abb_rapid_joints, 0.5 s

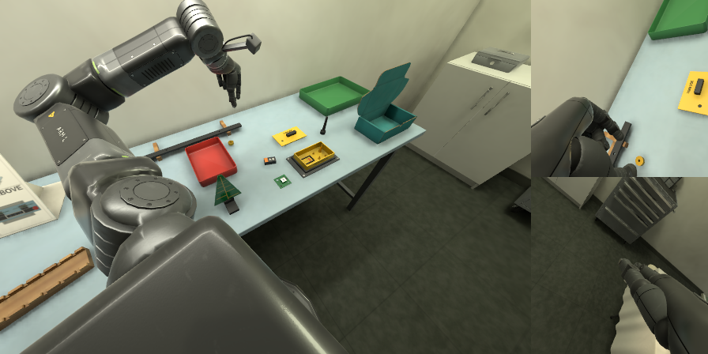R joints 82 100 -41 121 -96 101 -141, 296 -480 322, -8 -7 -99, 92 -39 -5, 30, tips 56 104 75, 27 143 97, 4 153 102, -18 144 97, -40 123 85. L joints 59 96 -38 115 70 -86 56, 376 508 254, 0 0 -100, -80 -60 0, 19, tips 15 -23 124, 15 -71 126, 7 -44 75, -10 -40 66, -21 -40 60. Torso joints 297. Base. Head 45 50. Camera 61 54 541, 42 45 -79, 70 -71 -3
T_ROB_R: MoveAbsJ [82.0,99.9,-41.3,121.5,-95.6,100.6,-140.5], vmax, fine, tool0;
T_ROB_R: g_MoveTo 29.6;
T_ROB_R: Set_thumb [55.6,103.9,74.6];
T_ROB_R: Set_index [26.6,143.5,97.2];
T_ROB_R: Set_middle [4.3,153.4,102.2];
T_ROB_R: Set_ring [-17.7,144.4,97.3];
T_ROB_R: Set_little [-39.7,123.0,85.0];
T_ROB_L: MoveAbsJ [59.3,95.9,-37.9,115.3,70.4,-86.0,55.9], vmax, fine, tool0;
T_ROB_L: g_MoveTo 19.3;
T_ROB_L: Set_thumb [15.0,-22.9,124.4];
T_ROB_L: Set_index [15.3,-70.7,125.8];
T_ROB_L: Set_middle [6.5,-43.7,74.6];
T_ROB_L: Set_ring [-10.0,-40.3,66.2];
T_ROB_L: Set_little [-21.2,-39.5,59.7];
Set_torso [297.2];
Set_base [0.0,0.0,0.0];
Set_head [44.7,50.4];

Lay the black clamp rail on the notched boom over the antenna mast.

T_ROB_R: MoveAbsJ [82.0,99.7,-41.1,121.4,-95.7,100.7,-140.5], vmax, fine, tool0;
T_ROB_R: g_MoveTo 29.5;
T_ROB_R: Set_thumb [56.0,103.6,74.5];
T_ROB_R: Set_index [26.6,143.4,97.2];
T_ROB_R: Set_middle [4.3,153.4,102.3];
T_ROB_R: Set_ring [-17.6,144.4,97.4];
T_ROB_R: Set_little [-39.9,123.3,84.7];
T_ROB_L: MoveAbsJ [55.7,109.1,-56.8,111.4,66.2,-67.3,67.5], vmax, fine, tool0;
T_ROB_L: g_MoveTo 18.9;
T_ROB_L: Set_thumb [15.2,-23.0,124.3];
T_ROB_L: Set_index [15.2,-70.9,125.8];
T_ROB_L: Set_middle [6.4,-43.0,74.1];
T_ROB_L: Set_ring [-9.6,-40.4,65.7];
T_ROB_L: Set_little [-20.9,-39.5,59.7];
Set_base [0.0,-0.1,0.0];
